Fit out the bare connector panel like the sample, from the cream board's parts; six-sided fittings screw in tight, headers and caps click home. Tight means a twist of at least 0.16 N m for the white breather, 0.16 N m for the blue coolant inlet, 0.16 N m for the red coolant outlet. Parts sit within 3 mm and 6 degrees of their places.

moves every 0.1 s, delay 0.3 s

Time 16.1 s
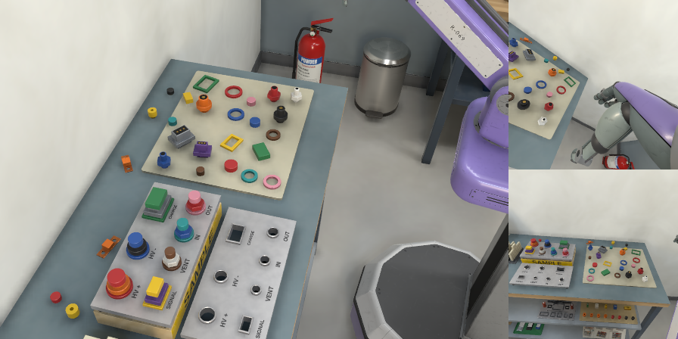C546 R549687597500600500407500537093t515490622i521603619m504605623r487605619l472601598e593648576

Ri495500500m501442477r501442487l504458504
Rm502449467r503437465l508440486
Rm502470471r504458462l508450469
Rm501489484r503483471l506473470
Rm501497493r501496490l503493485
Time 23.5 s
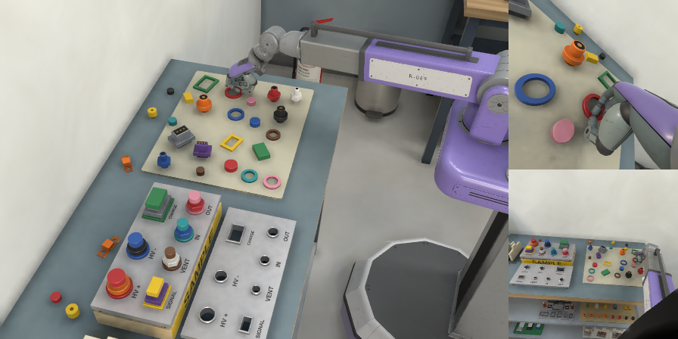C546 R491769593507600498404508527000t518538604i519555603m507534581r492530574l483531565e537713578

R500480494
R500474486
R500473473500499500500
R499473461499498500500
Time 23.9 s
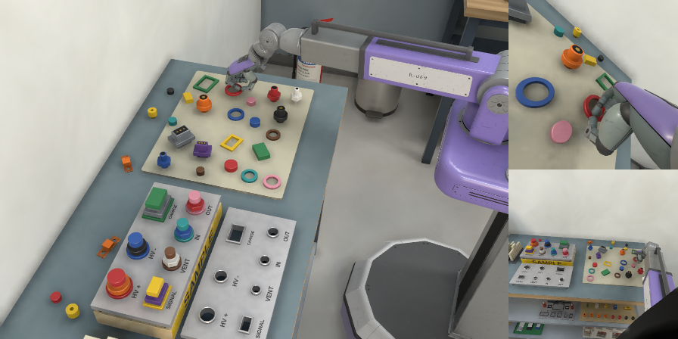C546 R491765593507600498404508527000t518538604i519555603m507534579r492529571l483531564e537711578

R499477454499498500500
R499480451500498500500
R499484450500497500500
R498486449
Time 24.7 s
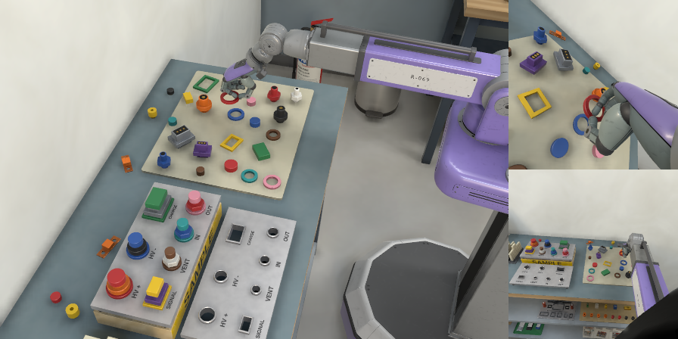C546 R489748556508600499403508523000t518538604i519555603m507534579r492529571l483531563e537696548

R499491448500497500500m500499498r500500497
R498492448
R498492448499498500500
R499493448499497500500
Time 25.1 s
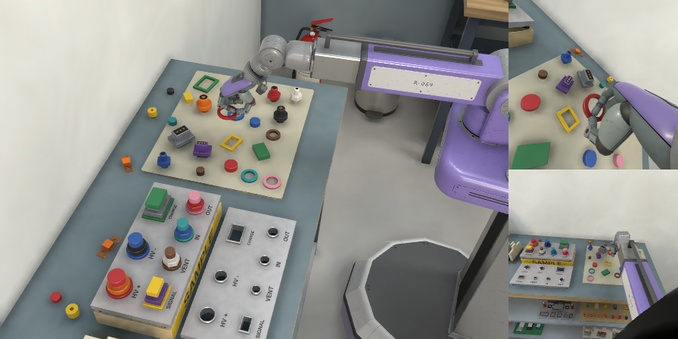C546 R488744537508600499402508519000t518538604i520554603m507534577r492529570l483531562e537693535

R499493448
R499494448499498500500
R498495448499497500500
R499496449
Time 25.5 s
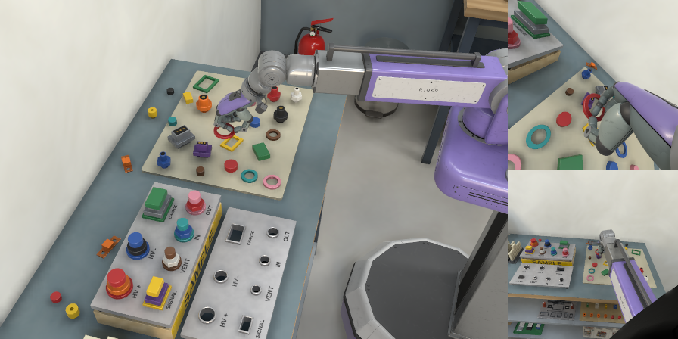C546 R488741515508600500402508516000t518538604i520554603m507533576r492529569l483531562e537691517

R499496449499498501500
R499497447499497501500
R498497447500497500500
R498498448500498500500
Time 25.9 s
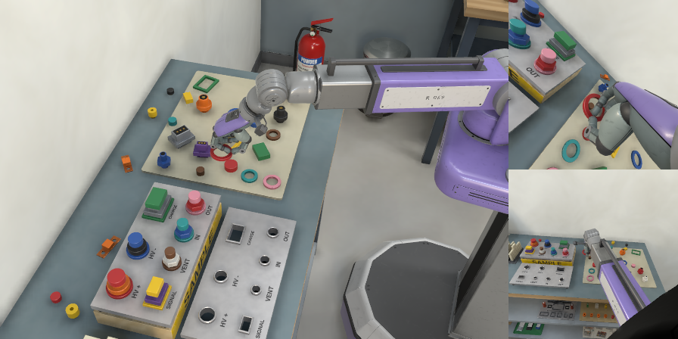C546 R487740493508600499401508513000t518538604i520554603m507533576r492529569l483531562e536689500

R498498449499498500500
R499499448499497500500
R499500448
R498501447499498500500
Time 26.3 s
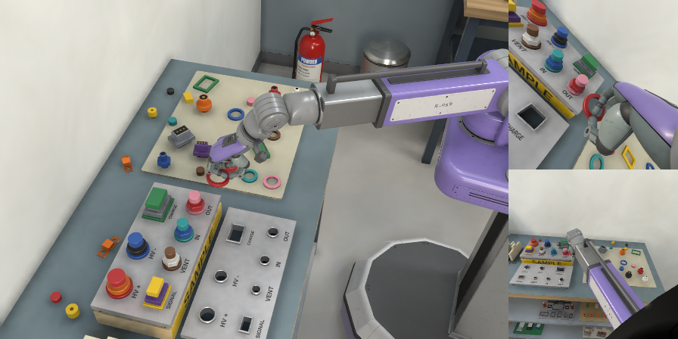C546 R486739471508600500401507510000t518538604i520554603m507533576r492529569l483531562e534689482

R498502448499497500500
R498503448
R499505449500498500500
R499506449500497500500
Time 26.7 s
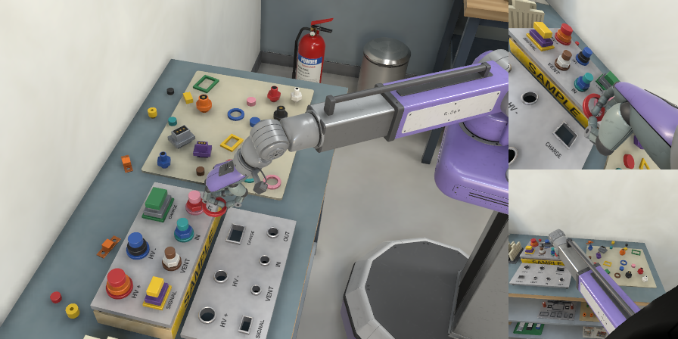C546 R485740449508600500401508507000t518538604i520554603m507533576r492529569l483531562e532689463

R498507448
R498508450499498501500
R498512450499498501500t501503498i500498499
R499516452499497500500
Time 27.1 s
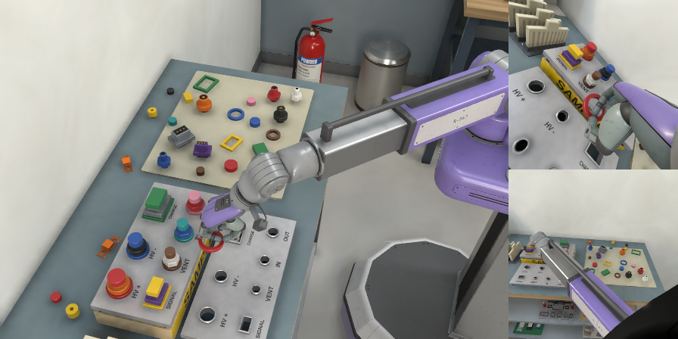C546 R484743424508600501400508503000t518538604i520554603m507533576r492529569l483531562e529691440

R499520457m500500501
R499521466r499500499
R500522476499499500500i500498499r499500500l500500502
R500520487m500501501
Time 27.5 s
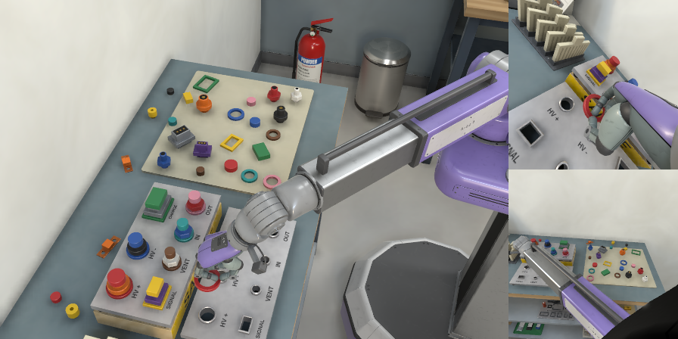C546 R483748406508600501400508500000t518538604i520554603m507533576r492529569l483531562e528695426

R501516494
R501510499
R500504501500500501500
R500500501
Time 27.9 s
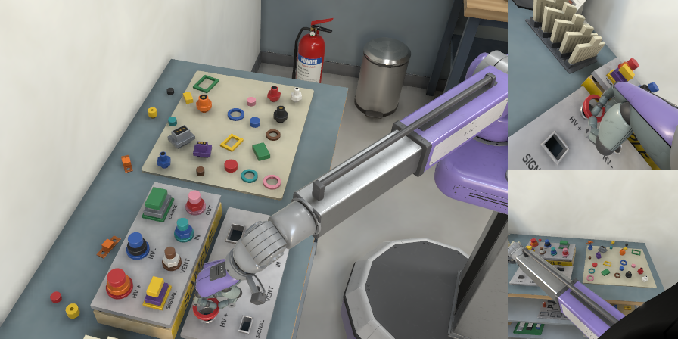C546 R483758397508600500400508499000t518538604i519554603m507533577r492529570l482531562e526703417

hold
hold
R501499501
R501501500
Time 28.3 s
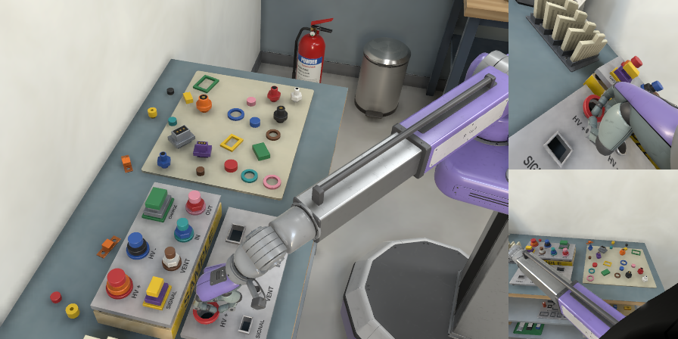C546 R483760396507600500400507499000t518538604i519554603m507534577r492529570l482531563e527706416

R501504500
R501505500
R501504501
R501504501
R501504501
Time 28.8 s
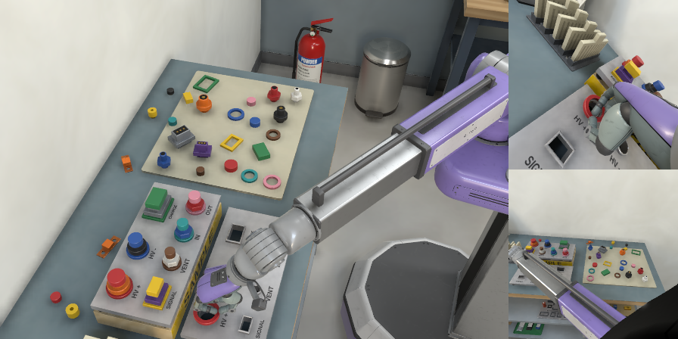C546 R483761396507600500400507499000t518538604i519554603m507534577r492529570l482531563e527707416

R501503501
hold
hold
Rm500500501
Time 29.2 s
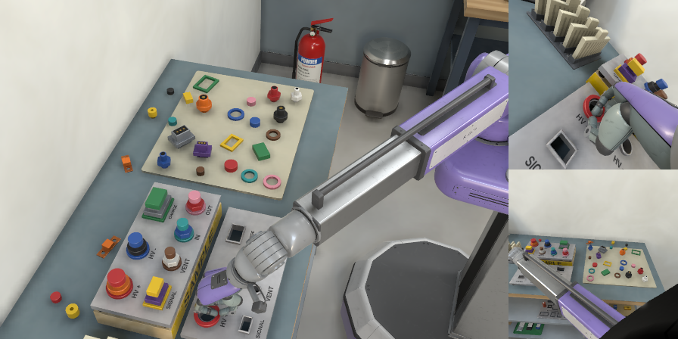C546 R483763396507600500400507499000t518538604i519554603m507534577r492529570l482531563e527709416

R500497501t500501499i500499499r500500499
Rt500499500i500501500m500500499r500500501l500500501
Rm500500499r499500500l500500499
Rr500500499l500500499
Rt500496500i499505501m500501503r500501503l500501502
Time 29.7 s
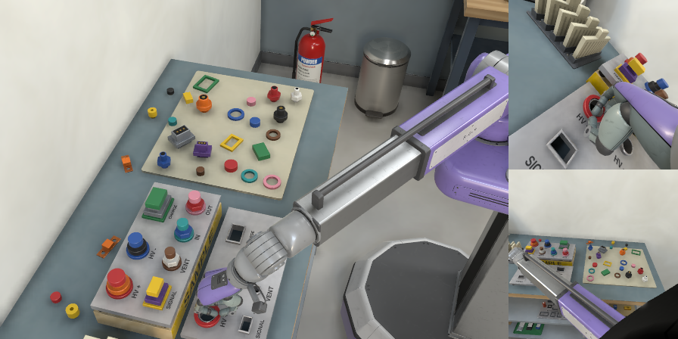C546 R483763396507600500400507499000t518538604i519555603m507533578r492529570l482531563e527709416

Rt500495501i499507501m500501506l500501506
Rt500497500r500500505
Rm499501505r500501503l501500504
Rr500501503l501501504
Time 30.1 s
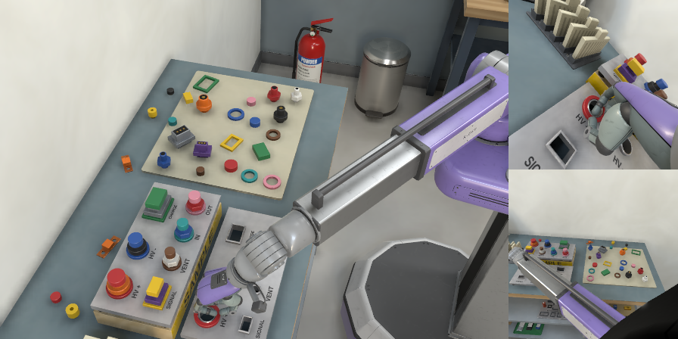C546 R483763396507600500400507499000t518536604i519556603m507534578r491530571l482531562e527709416

R501497500m500501503
R501492500t500501500m500501502l500501502
R501486503
R503483512500498500500
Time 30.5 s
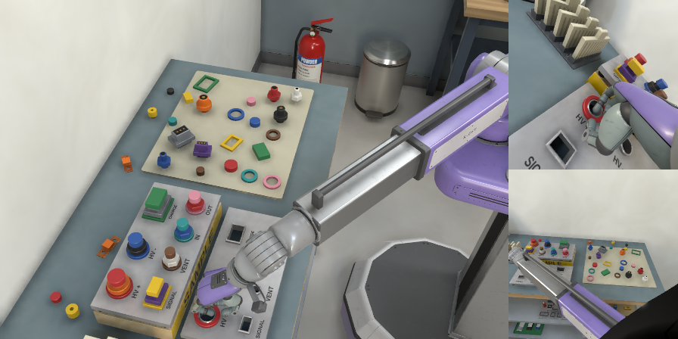C546 R483763396507600500400507499000t518533604i519562604m506535584r492531577l482531569e527709416

R505483524500497500500
R508485541500495500500
R511488556500494500500
R513492566500493500500
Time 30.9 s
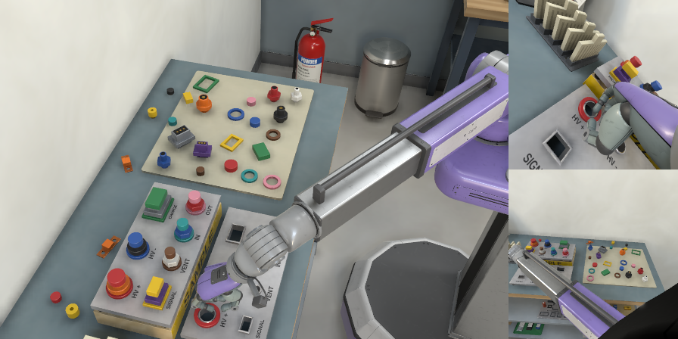C546 R483759398507600500400507498000t518534604i518562604m506536586r491531578l482532570e527705418

R513495570500493500500
R513497571500492499500
R514499570500492499500
R514501570500492500500
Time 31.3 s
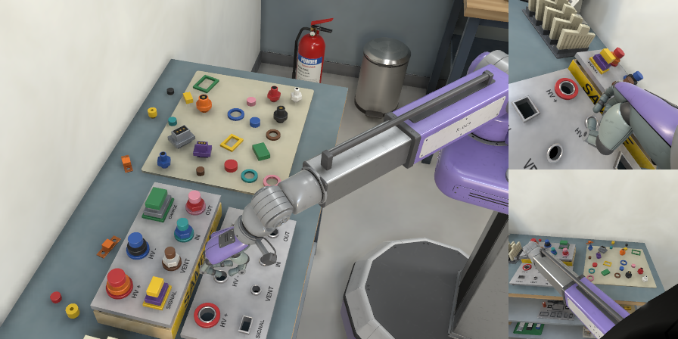C546 R488754422507600501401507488000t518534604i518562604m506536586r491531578l482532570e534701446

R513502570501493500500
R513503570501492500500
R513505570501492500500
R513506569500492500500
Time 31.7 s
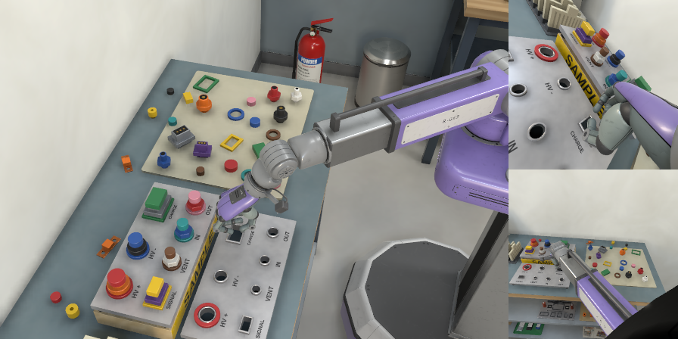C546 R492754448507600501403507478000t518534604i518562604m506536586r491531578l482532570e538701467

R513508568500493500500
R512509563501493500500
R511511556501494499500
R509512544501495499500
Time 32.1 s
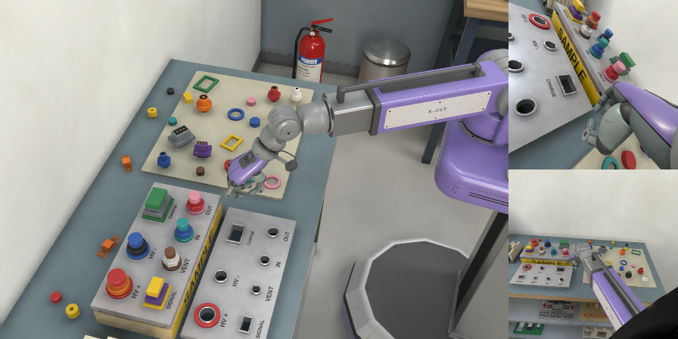C546 R497756477507600502406507467000t518534604i518562604m506536586r491531578l482532570e544703494

R507513534501496500500
R504511520
R503510510
hold
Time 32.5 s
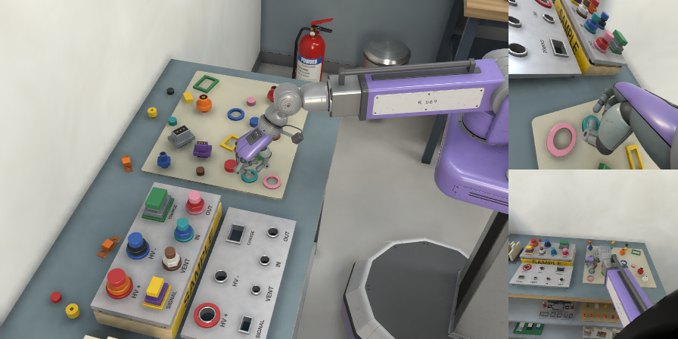C546 R501761500507600503409508459000t518534604i518562604m506536586r491531578l482532570e547706514

R501501501
hold
hold
R501502501
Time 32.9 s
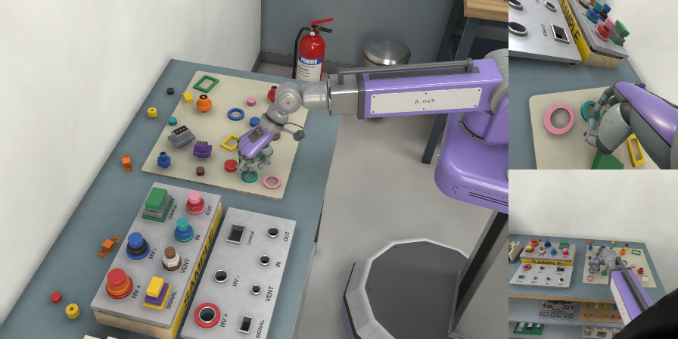C546 R502765505507600504410508457000t518534604i518562604m506536586r491531578l482532570e548710518

R501505501
R501507500
R501507500t500501500i500499500
R501505501t500505500i501496500
R501503501
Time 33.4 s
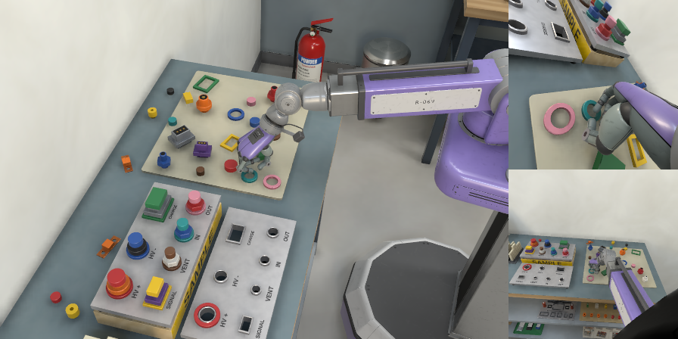C546 R502766505507600504410508457000t518534604i518562604m506536586r491531578l482532570e547711518

Ri501495499
Ri500495499
Rt500501500i500495499
Rt500499498i500499499
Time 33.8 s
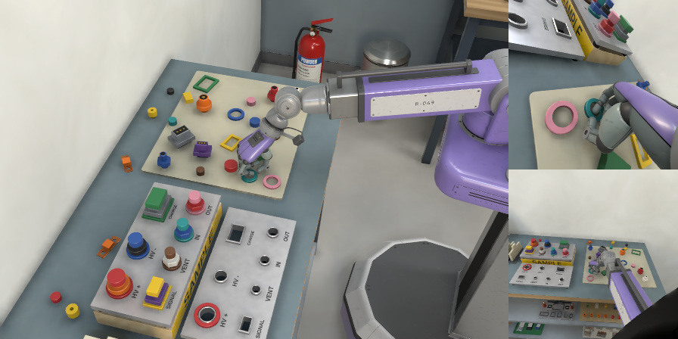C546 R502769505507600504410508457000t518537604i519559604m506536586r491531578l482532570e547713518

Rt500501497i500499498m500499496r500499496l501500497
Rm500498496l501499496
Rt500503499i500497499m500498496r500499496
R501498501m500498496r500499496l501499496
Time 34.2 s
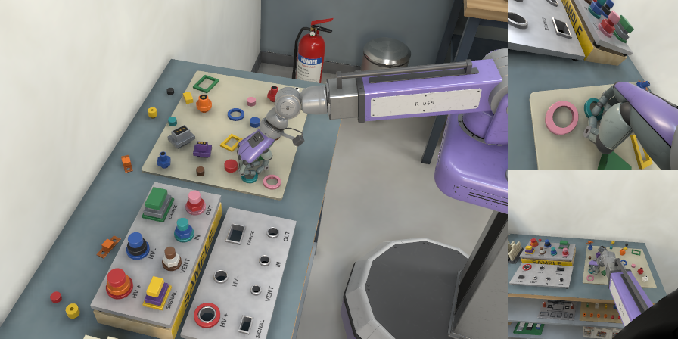C546 R502769505507600504410508457000t518538604i519555604m506536586r491531578l482532570e547713518

R501496501i500498499m500499496r500499496
R501492501t500502499r500499496
R501487500t500503499i500498499m500500498r500500497
R502483494
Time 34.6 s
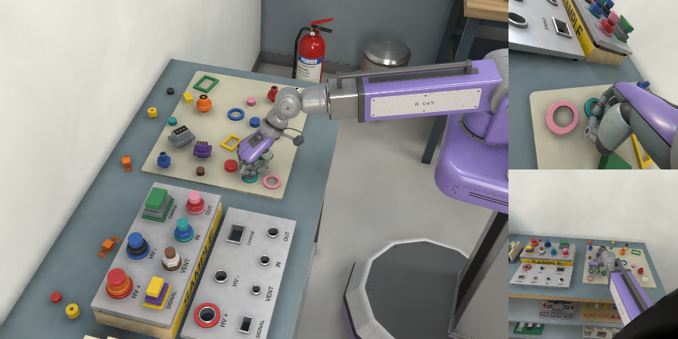C546 R502769505507600504410508457000t518538604i519555603m506534581r492530574l482531565e547713518

R503480486
R505480473
R506481460500499500500
R507485452
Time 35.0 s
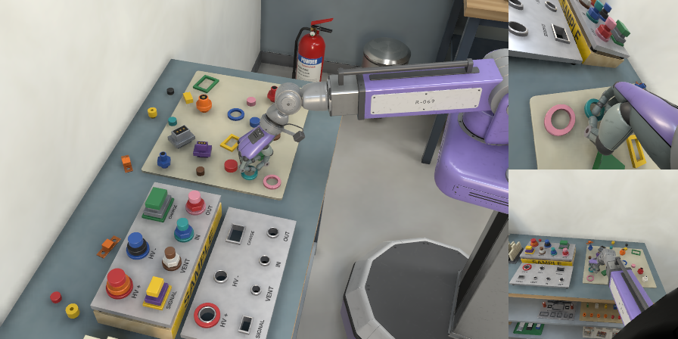C546 R503764504507600504410508457000t518538604i519555603m507534578r492530571l483531563e548709517

R507488449
R508490448499499500500
R508492447
R508494448t500503498
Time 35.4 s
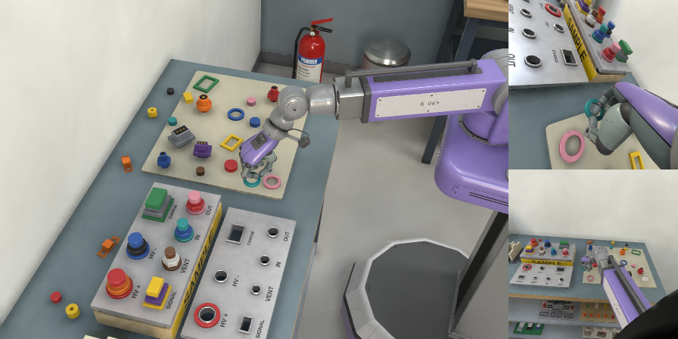C546 R505757486507600504410508457000t518539604i519555603m507534578r492530570l483531563e550702501

R508496448i500497498m500500499r500500498
R508498447m500500498l501500500
R507500448499499500500i501497498r500500497l501500499
R507503451
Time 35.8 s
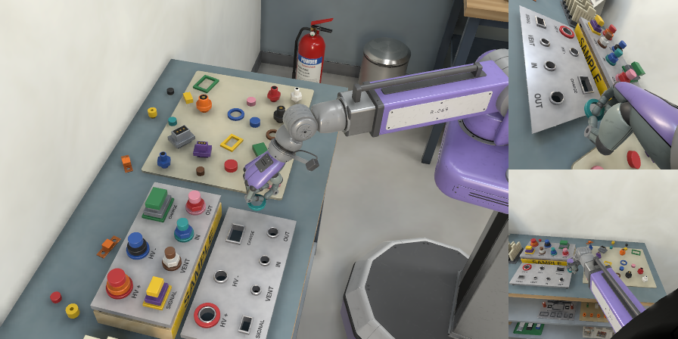C546 R508754464507600504410508456000t518539604i519555603m507534578r492530570l483531563e553700483

R506505457
R505508467
R504510477
R503510487i500498499
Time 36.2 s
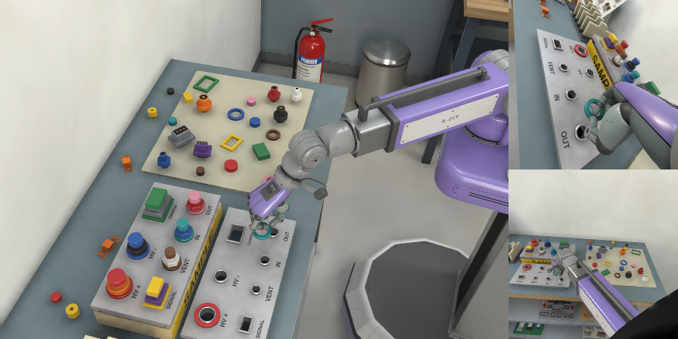C546 R511754445507600504411508455000t518538604i520555603m507534577r492530569l483531561e553701470

R502508495r499500499l501501501
Rm500500501r499500500l501501502
hold
R500499501
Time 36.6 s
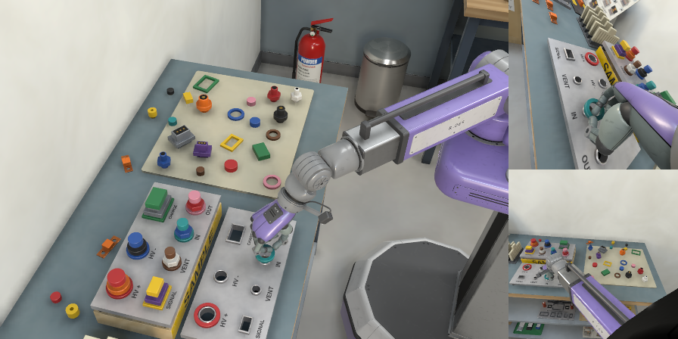C546 R512758434507600504411508455000t518539604i520555603m507534576r492530569l483530561e554704460

hold
hold
hold
hold
R500499502
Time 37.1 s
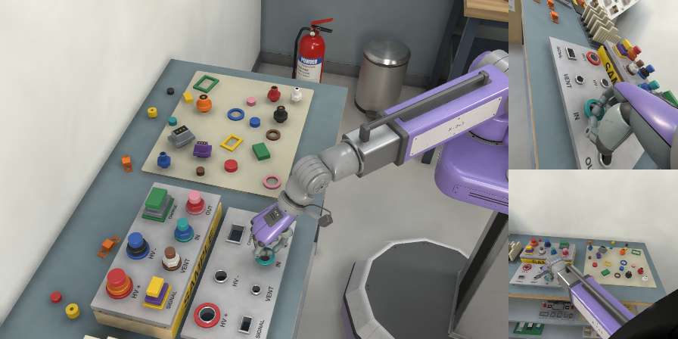C546 R512760434507600504411508455000t517539604i519555603m507534577r492530570l483531562e554706460

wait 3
R501500500498500500500
R501502500495500501500
R501504501493500502500
R501504501494500502500
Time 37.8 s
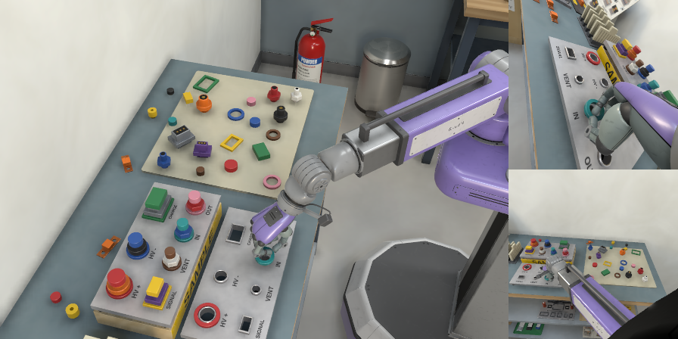C546 R512760434507600503411508455000t517539604i519555603m507534577r492530570l483531562e554706461

R501503501
R501502500
R501502500
R500502501
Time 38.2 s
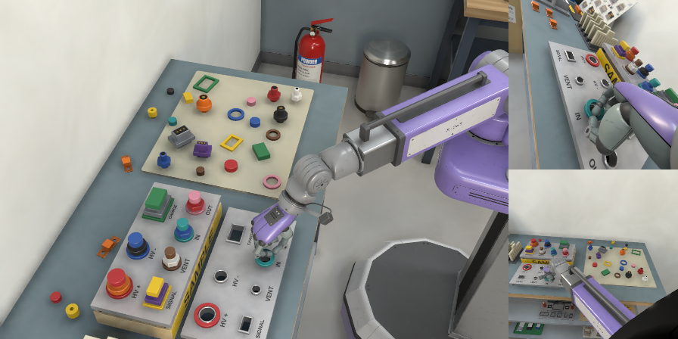C546 R512762434505600495411502455000t517539604i519555603m507534577r492530570l483531562e555708464

R500503501
R501502501
R501501501r500500499
hold
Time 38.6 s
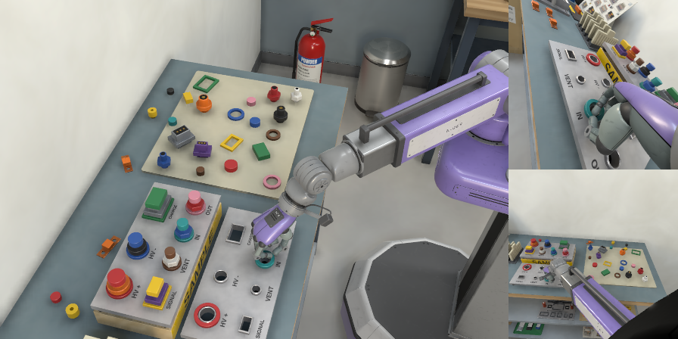C546 R512763434505600495411502455000t517539604i519555603m507534577r492530570l483531562e555709464

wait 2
R501498501t500501499i500499499l501500500
Rt500499500i500501500r499500500l499500500
R500498500r499500500l500500501
Rr501500500l501500500
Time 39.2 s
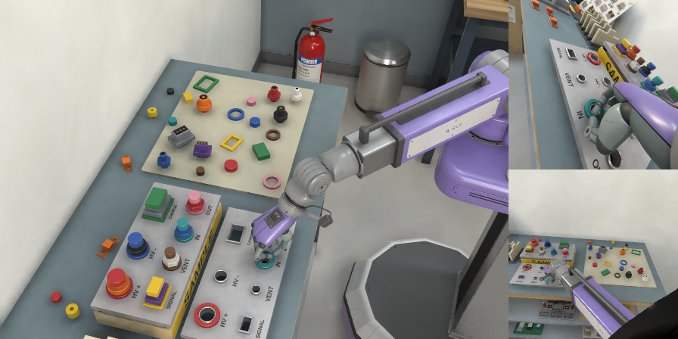C546 R512764434505600495411502455000t517539604i519555603m507534577r492530570l483531562e555710464

Rt500496501i499505501m500501503r500501503l501500504
R501499501t500495500i499506501r500500505l500501506
Rt500497500m500501503l500501506
Rm500501503r500501503l500501505
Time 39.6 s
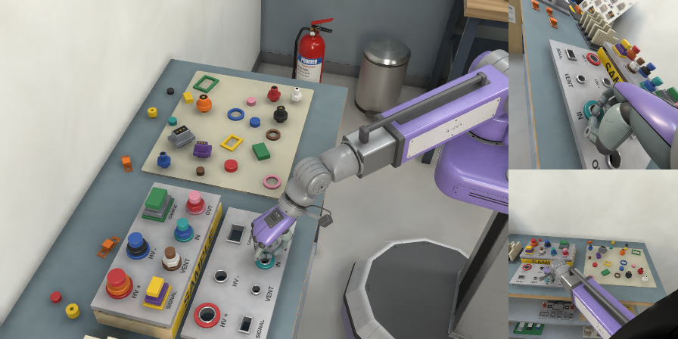C546 R512763433505600495411502455000t517538604i519556603m507534577r491530570l482531562e555710464

Rm500501503r500501502l500501502
R501498501m500501503r500501502l500501502
R501492501m500501503
R501486503499499500500
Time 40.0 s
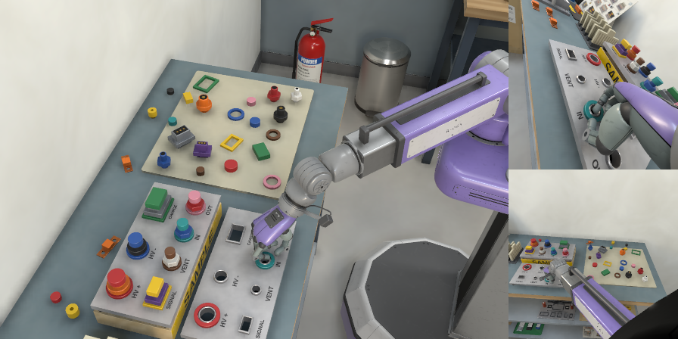C546 R512763433505600495411502455000t517534604i519562604m507535582r492531577l482532569e555710464

R501482512500498500500m500501502
R502482524501496500500m499500502
R503485542502493500500
R505490558502490499500m500500501
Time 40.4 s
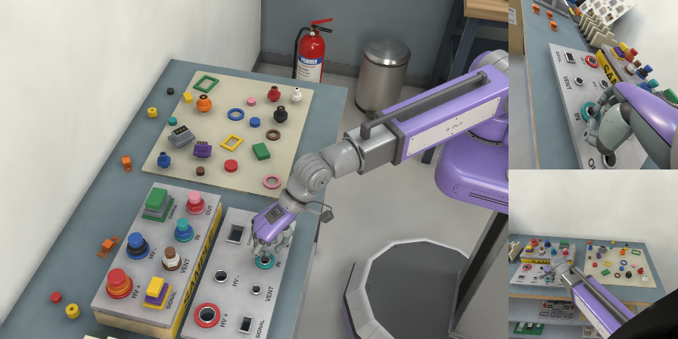C546 R512760434505600495411502454000t518534604i518562605m507536585r492532578l482532570e555708464

R506496569502489499500
R505499571503489500500
R505503572503488500500
R505507571503488500500
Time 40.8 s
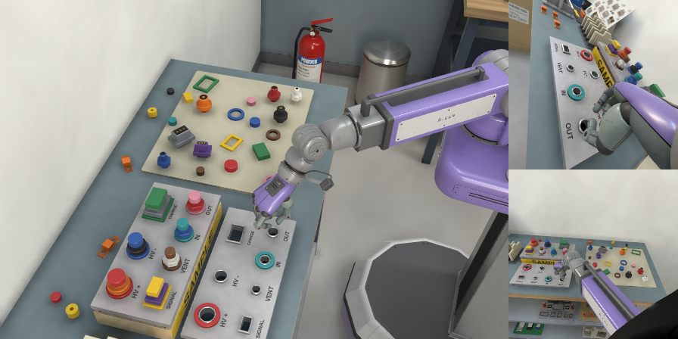C546 R514754457506600498418504443000t517534604i519562604m506536587r492532578l482532570e556702485

R505510567503489500500
R505512558503491500500
R504515547503493499500
R503516535503494499500
